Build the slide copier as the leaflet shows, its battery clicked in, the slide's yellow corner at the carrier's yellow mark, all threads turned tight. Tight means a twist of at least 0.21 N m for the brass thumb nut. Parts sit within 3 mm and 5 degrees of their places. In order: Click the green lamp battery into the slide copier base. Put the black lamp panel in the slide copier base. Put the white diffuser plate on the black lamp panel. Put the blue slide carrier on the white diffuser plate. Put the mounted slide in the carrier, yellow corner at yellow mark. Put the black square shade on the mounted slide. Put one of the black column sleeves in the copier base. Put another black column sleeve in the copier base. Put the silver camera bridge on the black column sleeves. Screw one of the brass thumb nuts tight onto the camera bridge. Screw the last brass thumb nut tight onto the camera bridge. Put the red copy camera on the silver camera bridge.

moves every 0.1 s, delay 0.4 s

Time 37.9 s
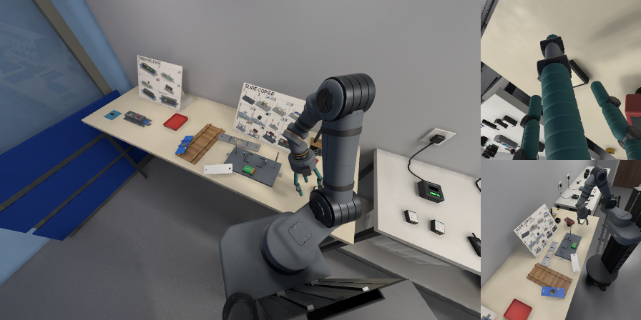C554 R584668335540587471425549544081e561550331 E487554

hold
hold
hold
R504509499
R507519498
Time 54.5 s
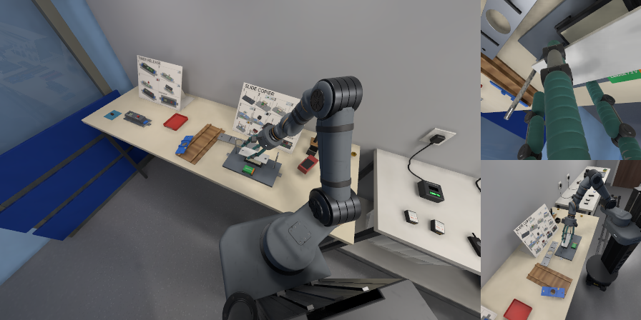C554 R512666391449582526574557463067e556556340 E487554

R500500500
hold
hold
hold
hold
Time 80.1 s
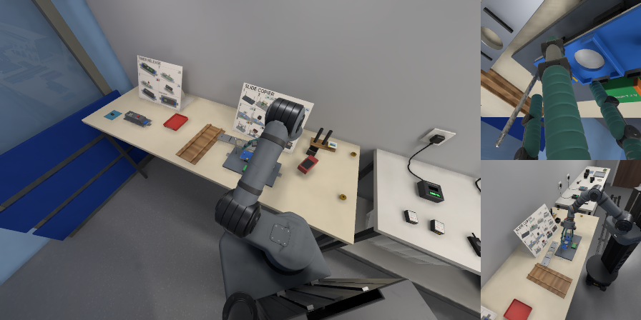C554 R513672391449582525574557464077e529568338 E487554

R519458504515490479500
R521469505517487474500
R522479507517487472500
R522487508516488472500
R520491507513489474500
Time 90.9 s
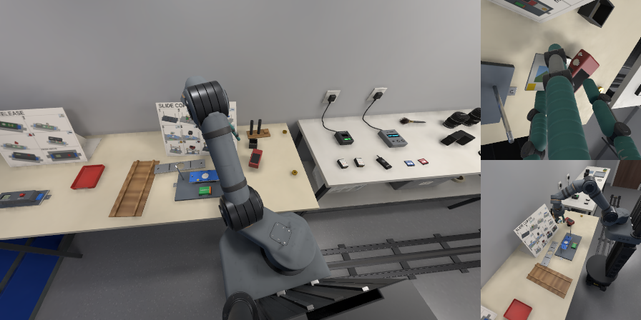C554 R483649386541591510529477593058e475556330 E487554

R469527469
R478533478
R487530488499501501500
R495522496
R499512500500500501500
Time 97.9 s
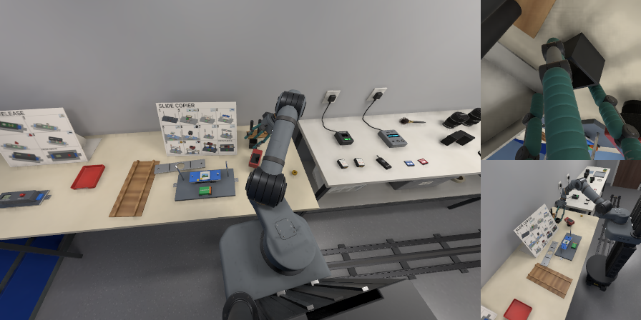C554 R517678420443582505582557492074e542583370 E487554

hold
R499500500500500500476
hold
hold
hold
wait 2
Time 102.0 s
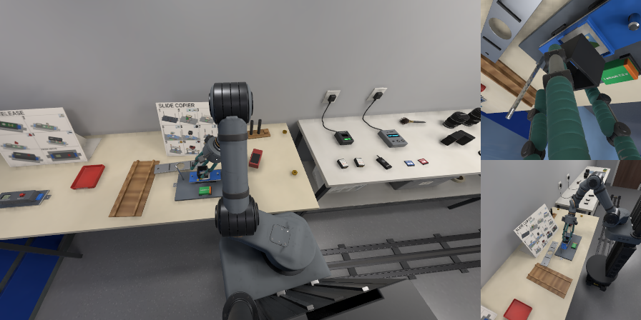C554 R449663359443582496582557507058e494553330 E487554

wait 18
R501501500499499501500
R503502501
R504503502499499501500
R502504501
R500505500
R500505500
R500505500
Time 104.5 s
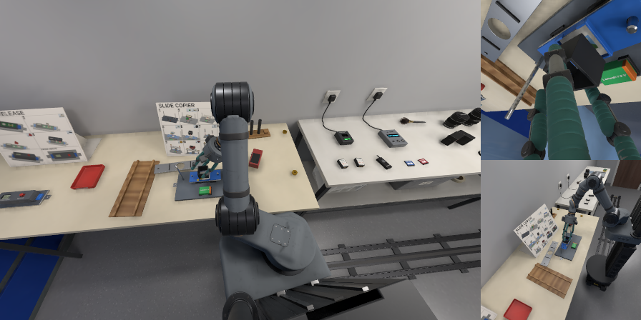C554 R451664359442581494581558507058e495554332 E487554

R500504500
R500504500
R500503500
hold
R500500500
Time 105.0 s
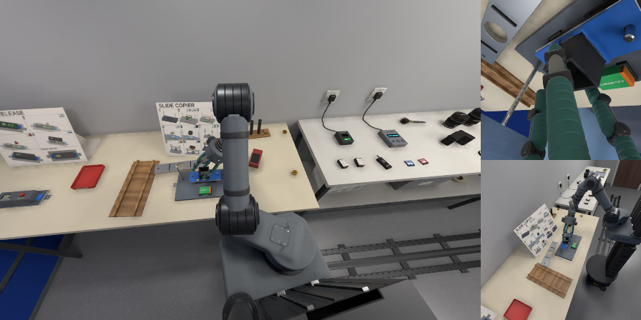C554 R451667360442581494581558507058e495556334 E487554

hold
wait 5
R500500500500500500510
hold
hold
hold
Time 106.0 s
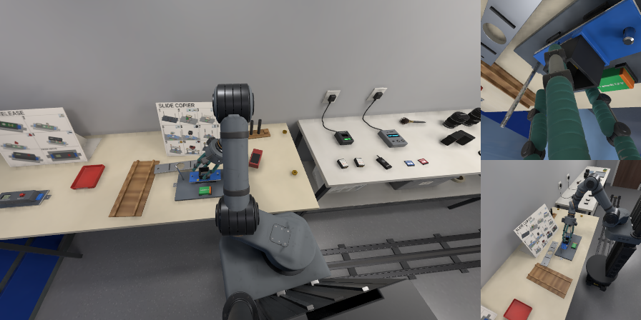C554 R451667360442581494581558507058e495556335 E487554

hold
hold
R505491500
R510479501500500500472
R512465501
R513455503499501499500
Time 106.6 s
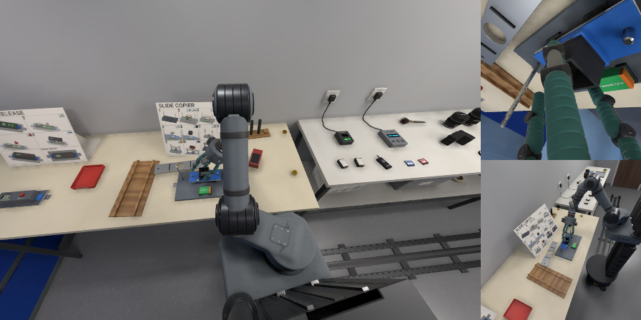C554 R451667360442581494581558507068e495556335 E487554

R516450512498505498500
R520450523498510496500
R527460535497515494500
R533471544496519493500
R537481550496522493500
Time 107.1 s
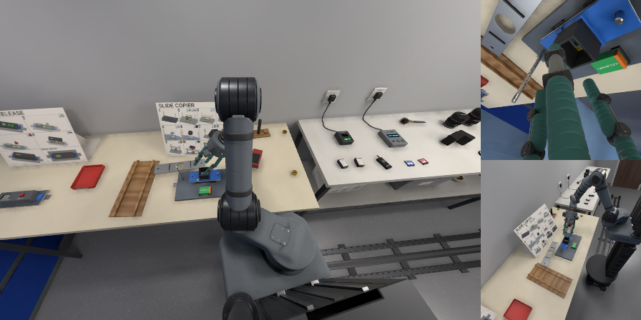C554 R456650361443582495582557505051e499545323 E487554

R539488551497524494500
R540493552499525495500
R540496552500525495500
R540499553500525496500
R540501553501525497500
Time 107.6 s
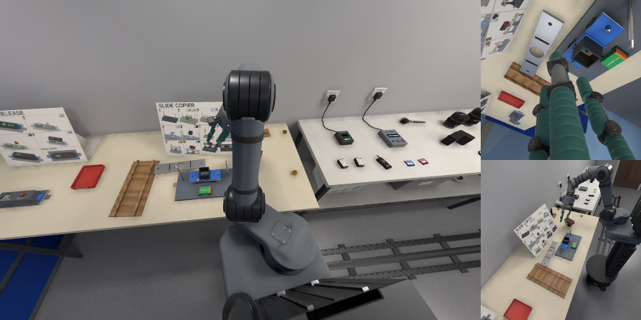C554 R473632383454588508584547474040e505543324 E487554

R541503553503526498500
R540505553504526498500
R539508552504525499500
R538512550505524500500
R533517543505521501500
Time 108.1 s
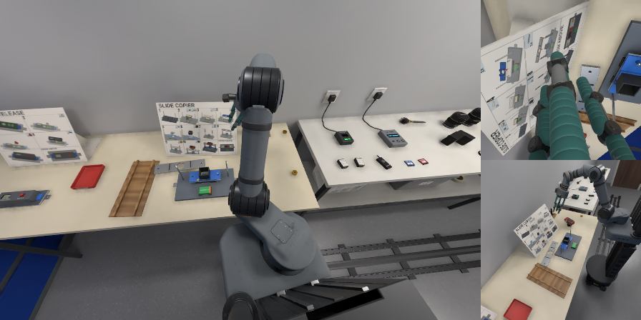C554 R496631411468591525566540437040e512548337 E487554

R526521534505516501500
R515522520504510500500
R506519509503505500500
R501511502
R500504500
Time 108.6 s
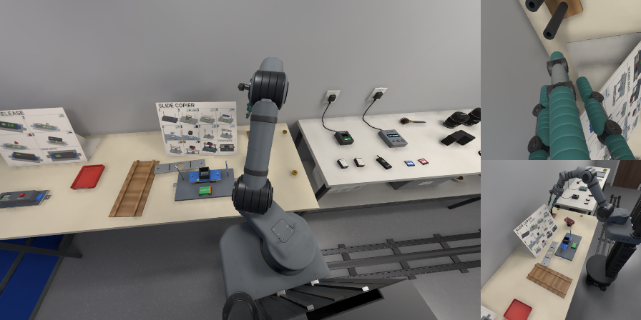C554 R516638436482590541534544417040e518558351 E487554

hold
hold
R498509503
R497519506e497514507
R496523508
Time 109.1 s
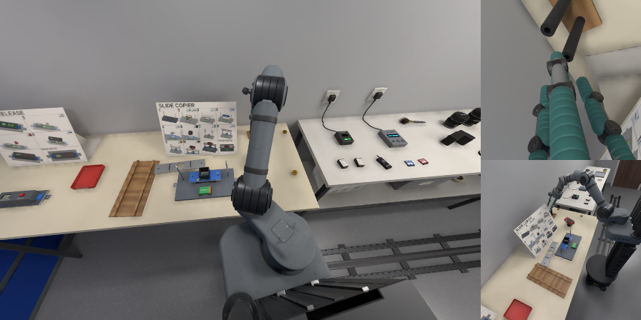C554 R518644440485588544528547416040e518560352 E487554

R496522507
R498516505501500500500
R499511503
R499507502
R499504502
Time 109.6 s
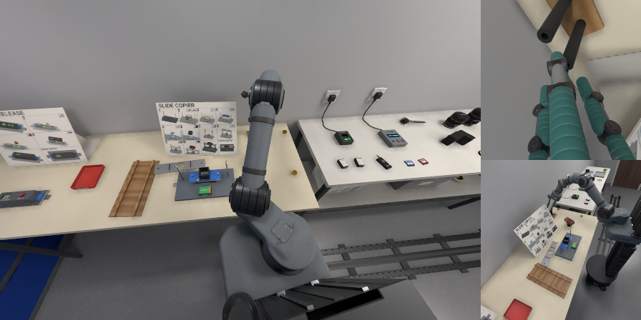C554 R517652442485588544528547416040e518566356 E487554

R499502501
hold
hold
hold
R500500501500500500475
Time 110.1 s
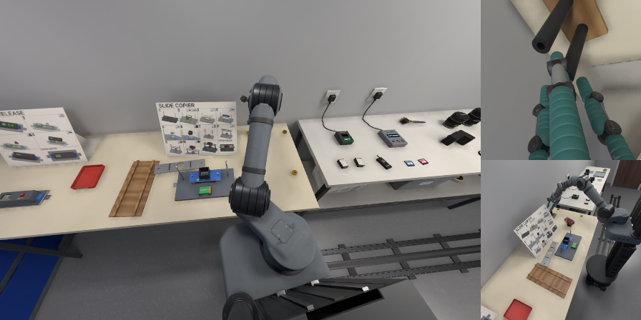C554 R517657444485588545528547417040e518568358 E487554

hold
hold
hold
hold
hold
hold
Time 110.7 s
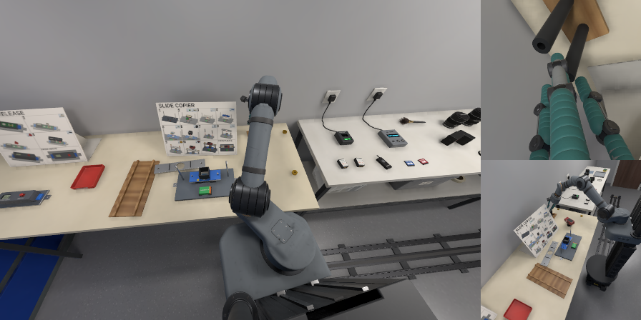C554 R516657444485588545528547417029e517569358 E487554

hold
hold
hold
hold
R501499500
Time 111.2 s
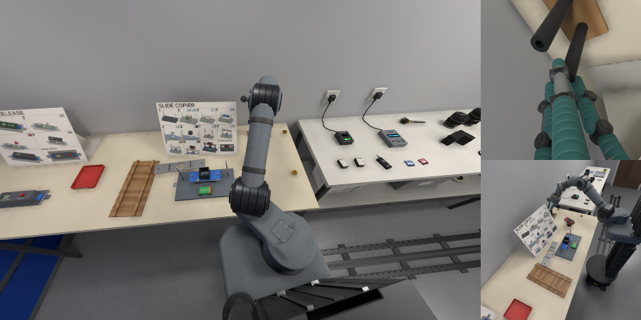C554 R516657444485588545528548417023e518569358 E487554

hold
R501500500
hold
hold
hold
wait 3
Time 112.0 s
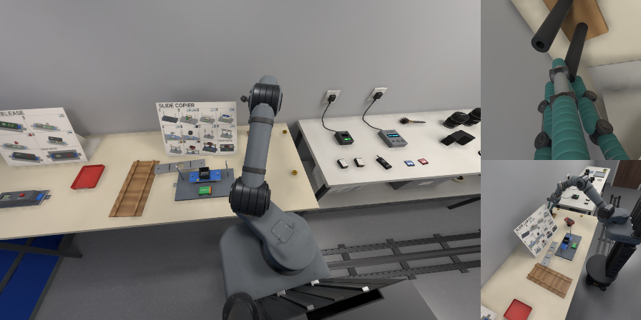C554 R517657444485588545528548417023e518568358 E487554

R500490500
R500478500
R499464499
R497453497500499500500
R491448491499498500500
R483448484499497500500
R474454476499495500500
R466461468499493500500
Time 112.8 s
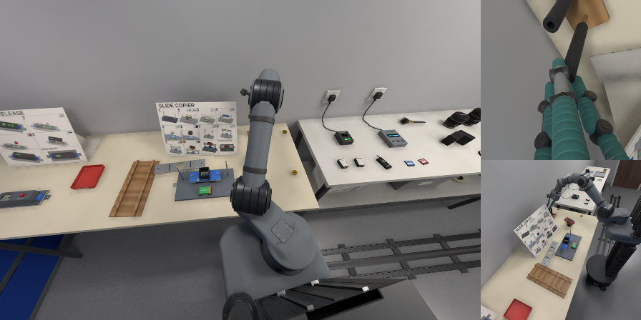C554 R516642444485588545529548417023e517562354 E487554

R461470463499492500500
R459478461499491500500
R457484460499491500500
R456489459498491500500
R455493457498491500500
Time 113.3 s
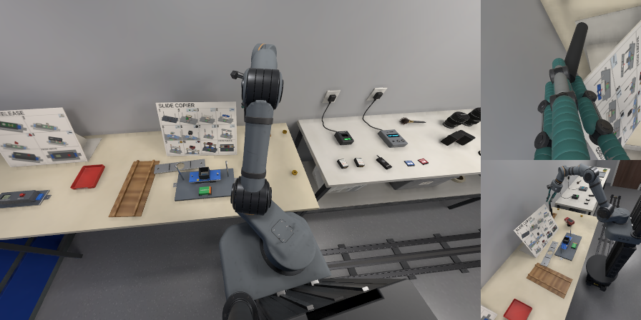C554 R501618430480588543537548420023e510549339 E487554

R454496457499490500500
R454498457499490500500
R455500457499491500500
R456501458500491500500
R456501458500491501500
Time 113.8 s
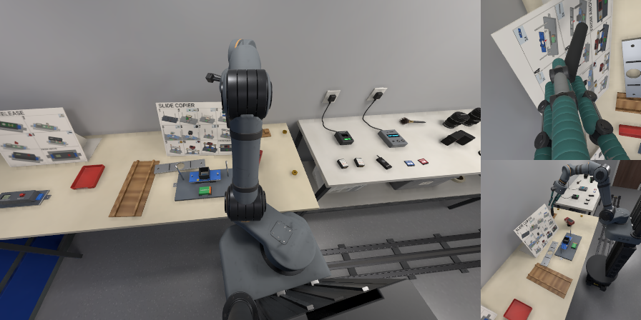C554 R477612407474588539550547428023e500542319 E487554

R456501458500491501500
R456502458500490501500
R456503458500491501500
R457504459501491501500e488500476
R461506463501492500500
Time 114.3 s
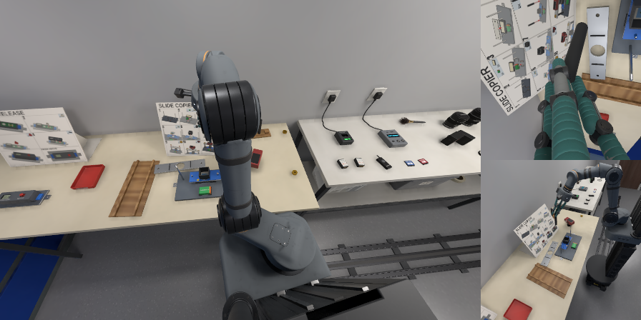C554 R452613384467588535561548437023e493539302 E487554

R467508468501493500500
R477510479500495501500
R488510489500497501500
R495506496
hold
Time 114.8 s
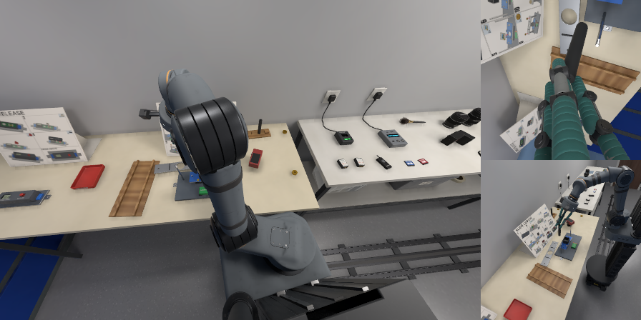C554 R430616363461587531570549449023e487539290 E487554

hold
hold
hold
hold
hold
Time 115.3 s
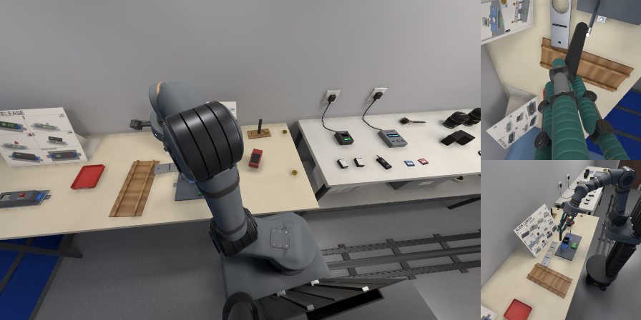C554 R426618360460587530571550451023e486539289 E487554

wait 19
R499501499
R497501498
R495501497
R495501498500500501500
R495502498
R496502498
R495501497
R495501497499500501500
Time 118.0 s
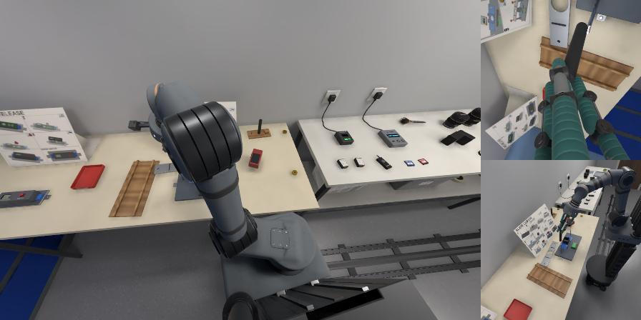C554 R425619359459586529571550450023e486539289 E487554

R496502498
R499504499
R500505500
R500505500
R500505500
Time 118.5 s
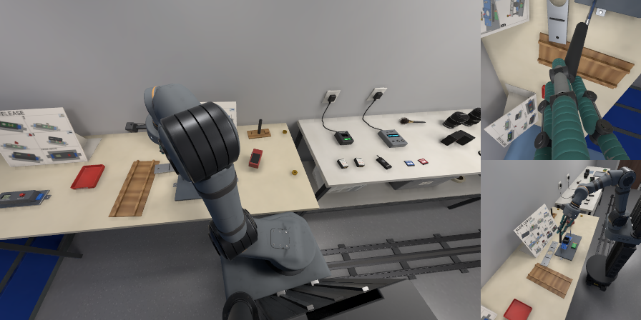C554 R422620358458586529570551450023e485540289 E487554

R501505500
R501507500
R500500500
hold
hold
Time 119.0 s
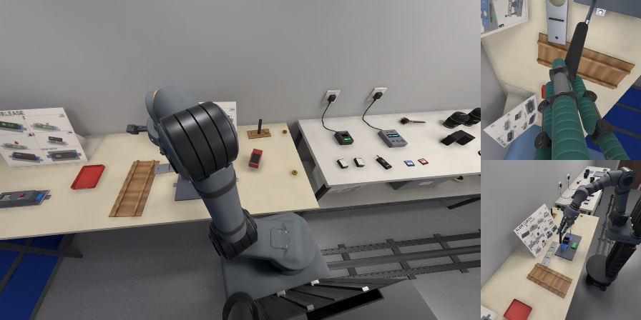C554 R422622358458586529570552450023e484540290 E487554

hold
hold
hold
hold
hold
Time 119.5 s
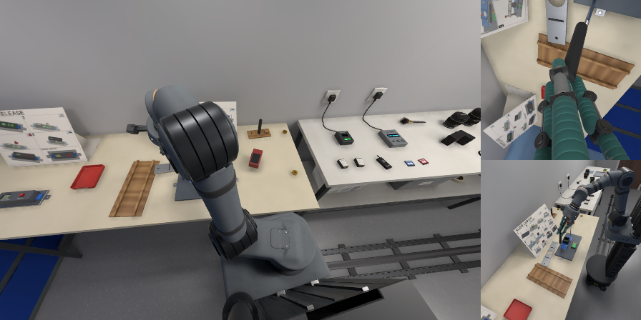C554 R422622357458586529570551450023e484540290 E487554

R501496502
R501492503501500499500
hold
R500498500
hold
hold
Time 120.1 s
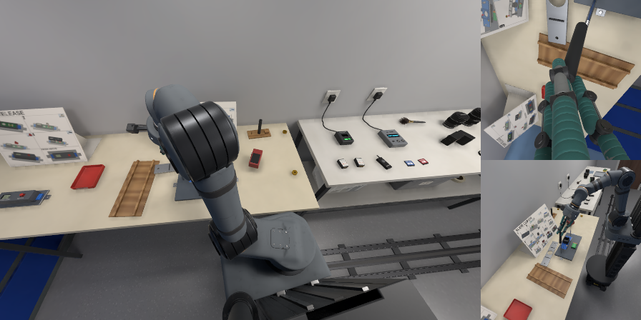C554 R422620358459586529571551450023e485540289 E487554

R500500500
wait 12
R500501500499500500500
R499502499
R499503499
R500504499
R500504500
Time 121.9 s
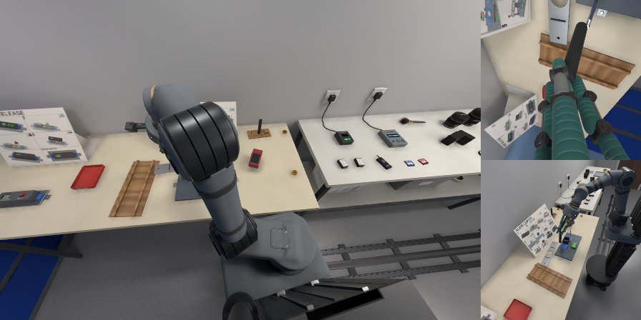C554 R422620358459586529571550450023e485540290 E487554

R500505501
R500505500
R500506499
R500500500500500500500
hold
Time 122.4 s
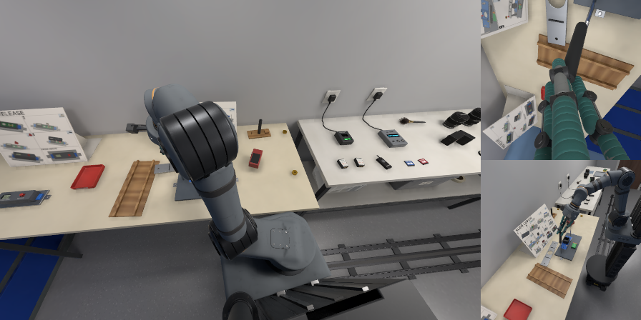C554 R422622358459587529571550450023e484540290 E487554

hold
hold
hold
hold
hold
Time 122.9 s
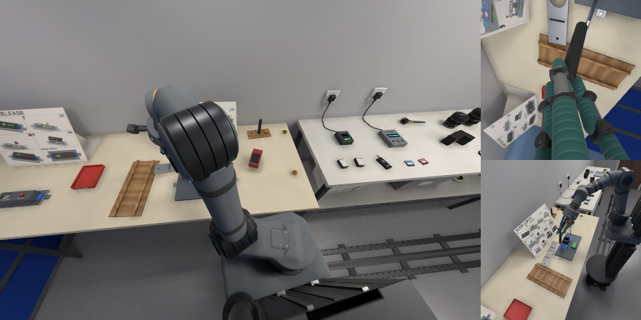C554 R422622358458586529570551450023e484540290 E487554

hold
R500496498499500499500
R500493497
R499495498
hold
R500500500
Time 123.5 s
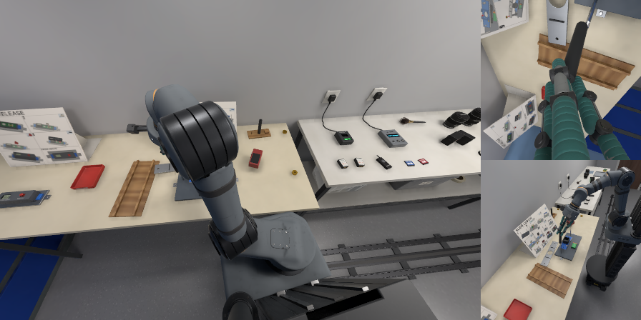C554 R422621358459587528571550450023e484540290 E487554

hold
hold
hold
hold
hold
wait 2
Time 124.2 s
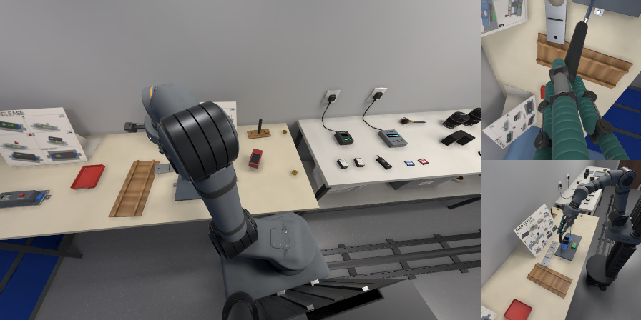C554 R422620357459587528571550450023e485540289 E487554

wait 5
R500501500501500500500
R499502500
R499503500
R500505500
R501505500
R500505500
R500506500
R500500500500500500500
hold
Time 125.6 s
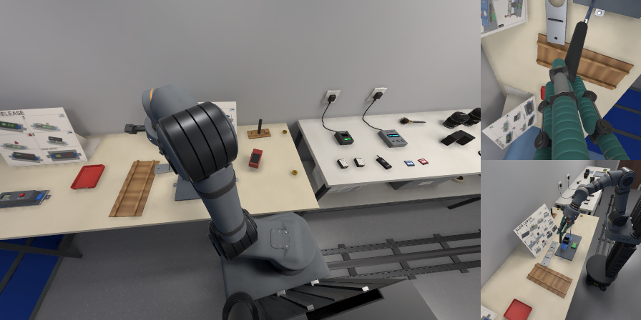C554 R422622357459587529571550450023e484540289 E487554

hold
hold
hold
hold
hold
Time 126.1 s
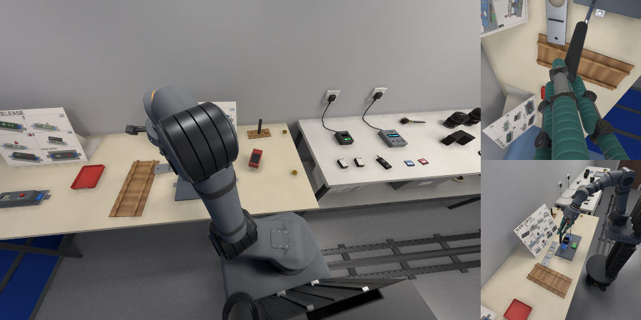C554 R422622357459586529571550450023e484540289 E487554

hold
R500496501
R500493502499500500500
R500495501
hold
R499500500
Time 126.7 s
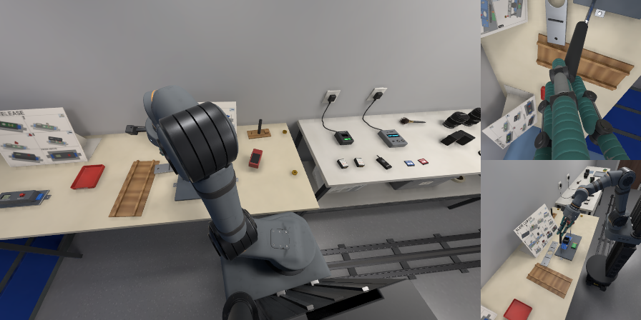C554 R422621357459586529571550450023e484540289 E487554

hold
hold
hold
hold
hold
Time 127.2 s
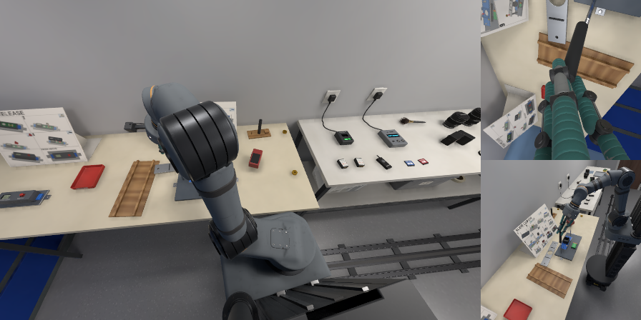C554 R422620358459587528571550450023e484540290 E487554

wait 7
R500501500
R500502500
R500504500
R500505500
R500505500
R500505500
R500506500
R500500500
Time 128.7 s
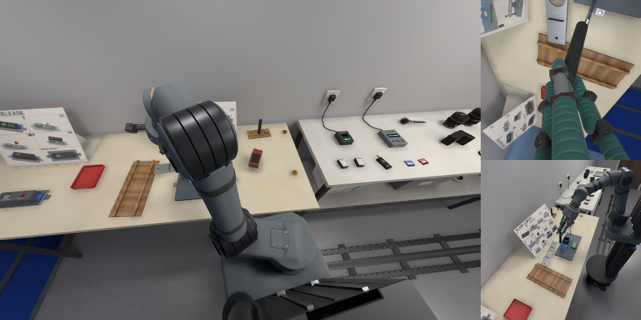C554 R422622358459587528571550450023e484540290 E487554

hold
hold
hold
hold
hold
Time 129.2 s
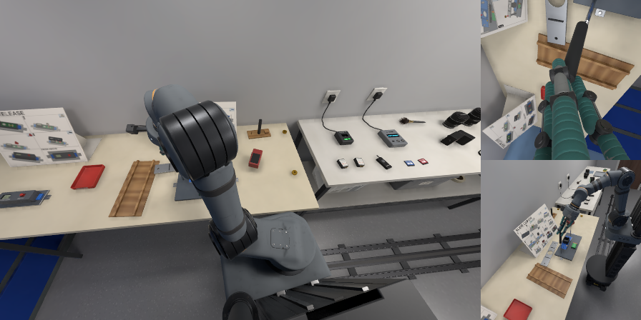C554 R422622358459587528571550450023e484540290 E487554

hold
hold
R501496499
R503493499501500500500
hold
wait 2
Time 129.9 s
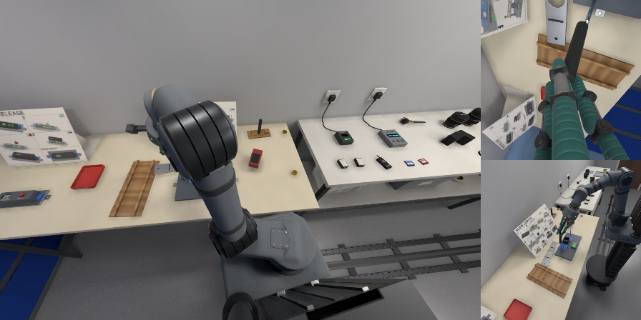C554 R422621357459587528571550450023e484540290 E487554

hold
R500499500
hold
hold
hold
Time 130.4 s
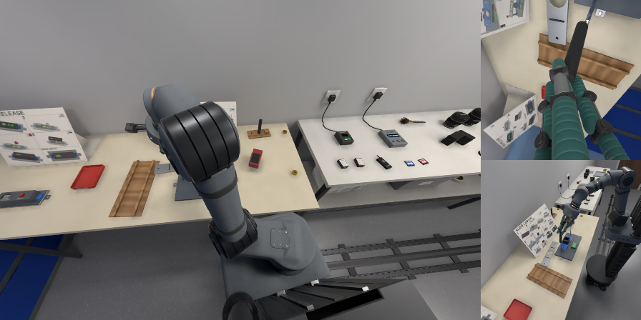C554 R422620357459586529571550450023e485539289 E487554

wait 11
R500501500
R500502500499500500500
R500503500
R500504500
R500505499
R500505499
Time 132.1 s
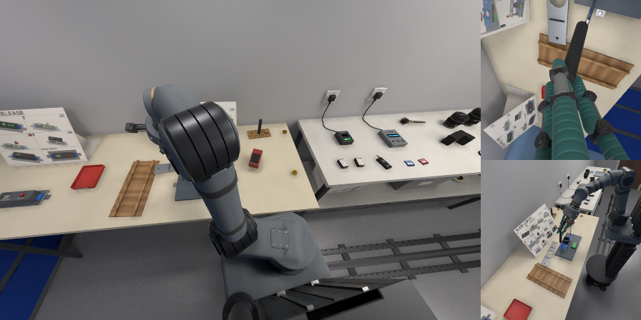C554 R422620357459587529571550450023e485540290 E487554

R500505500
R500507500
R500500501
hold
R499501501500500500500
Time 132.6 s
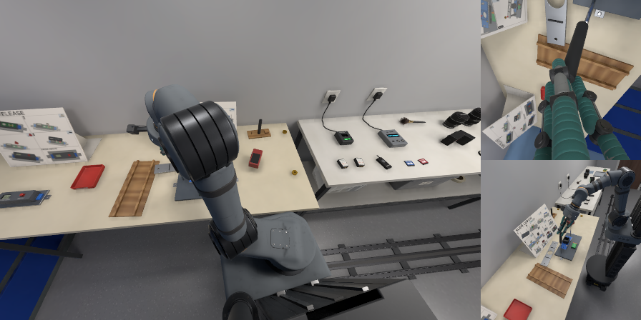C554 R422622358458586529570551450022e484540290 E487554

hold
hold
hold
hold
hold
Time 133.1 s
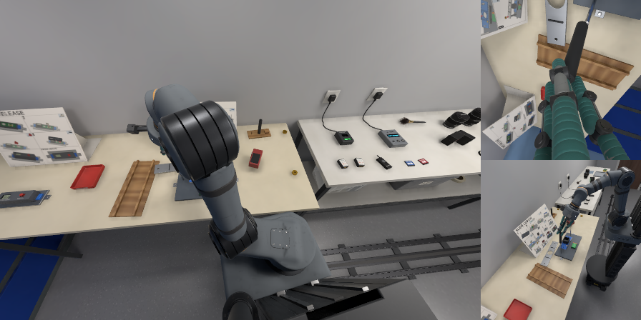C554 R422622358458586529570551450022e485540290 E487554

R500497501
R500493502499500500500
hold
R500498502
hold
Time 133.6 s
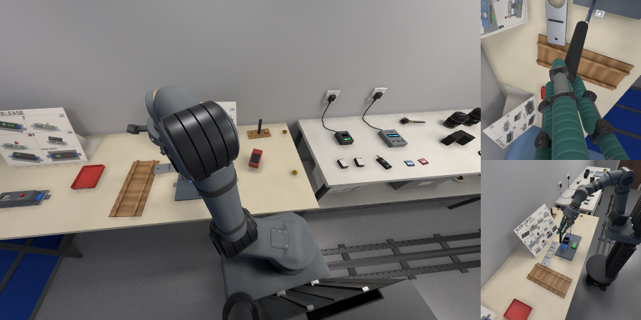C554 R422621358459586529571550450022e485540290 E487554

hold
hold
hold
hold
hold
hold
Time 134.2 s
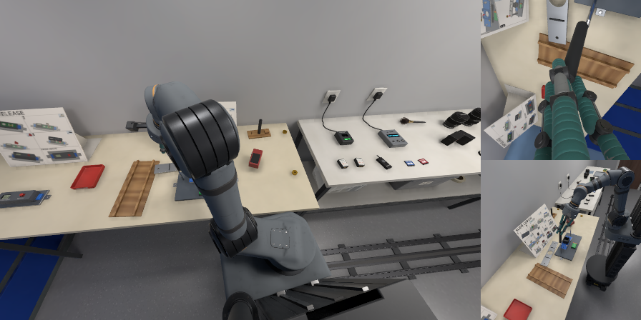C554 R422620358458587528571550450022e485540291 E487554

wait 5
R499501500
R499502499501500500500
R500504499
R500504500
R500505501
R500505500
R501506499
R500508499
R500500500
